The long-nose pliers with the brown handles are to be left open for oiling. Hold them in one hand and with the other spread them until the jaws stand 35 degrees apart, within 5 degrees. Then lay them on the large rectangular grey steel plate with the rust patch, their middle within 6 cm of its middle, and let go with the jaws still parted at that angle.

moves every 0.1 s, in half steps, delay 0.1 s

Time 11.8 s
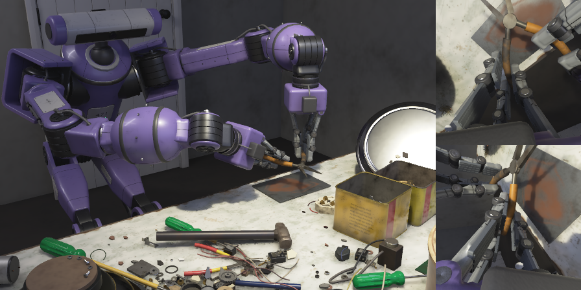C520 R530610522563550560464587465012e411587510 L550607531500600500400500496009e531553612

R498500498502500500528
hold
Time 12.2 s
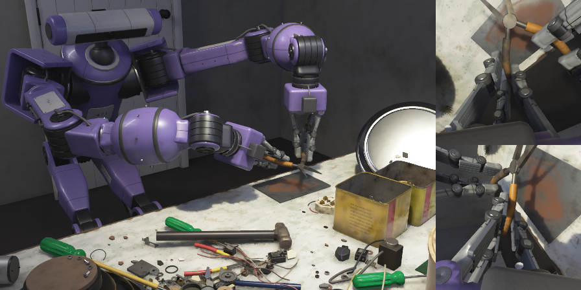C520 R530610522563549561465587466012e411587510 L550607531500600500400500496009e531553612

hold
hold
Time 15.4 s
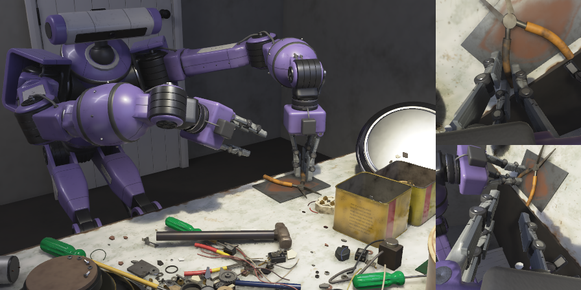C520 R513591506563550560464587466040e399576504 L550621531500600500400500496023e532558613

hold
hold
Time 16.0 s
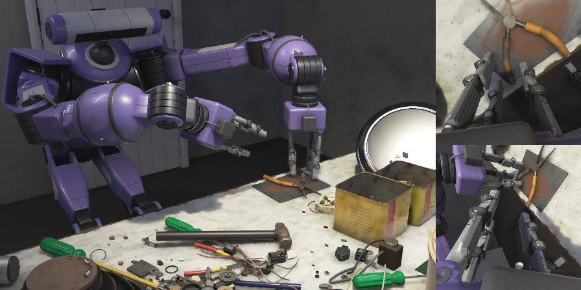C520 R513591506563550560464587466040e399576504 L550618531500600500400500496034e532557613

L500426500
L500412500e487462490
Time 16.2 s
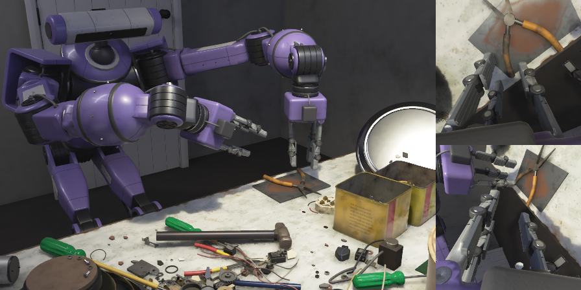C520 R513591506563550560464587466040e399576504 L550611531500600500400500496034e532555613

L500416500
L500434500
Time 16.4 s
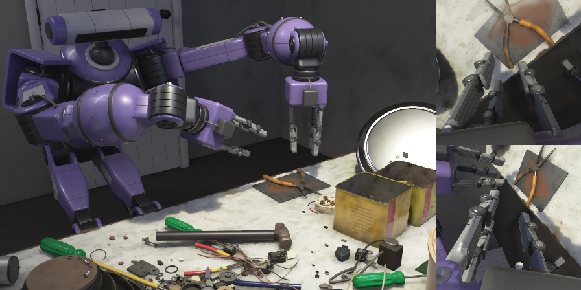C520 R513591506563550560464587466040e399577504 L550601531500600500400500496034e530551613

L498458500
L500484500
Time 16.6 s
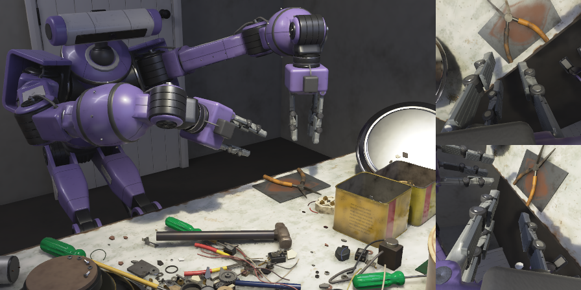C520 R512591506563550560464587466040e399577504 L550594531500600500400500496034e529548612

hold
hold
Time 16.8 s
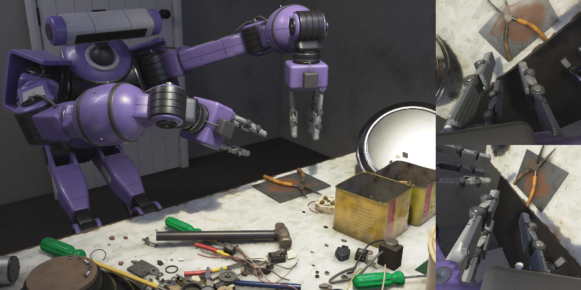C520 R512591506563550560464587466040e399577504 L550593531500600500400500496034e529548611

hold
hold
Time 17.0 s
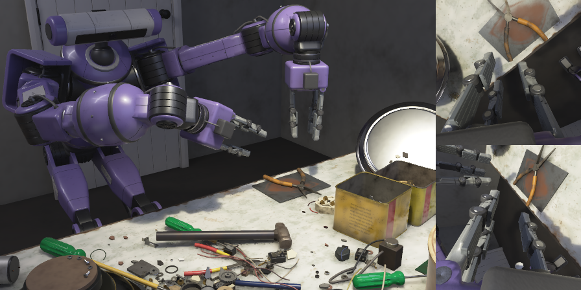C520 R513591505563550560464587466040e399577504 L550593531500600500400500496034e529548611

hold
hold
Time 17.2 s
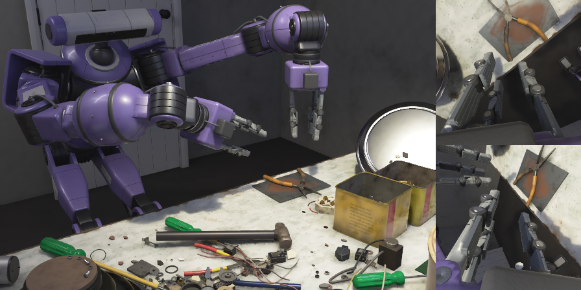C520 R513591506563550560464587466040e399577504 L550593531500600500400500496034e529548611

hold
hold
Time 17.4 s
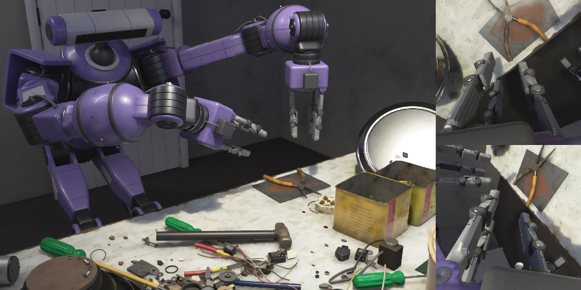C520 R513591506563550560464587466040e399577504 L550594531500600500400500496034e529548611

hold
hold
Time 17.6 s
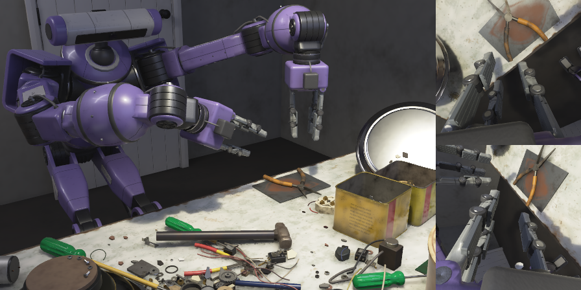C520 R513591506563550560464587466040e399577504 L550593531500600500400500496034e529548611

done
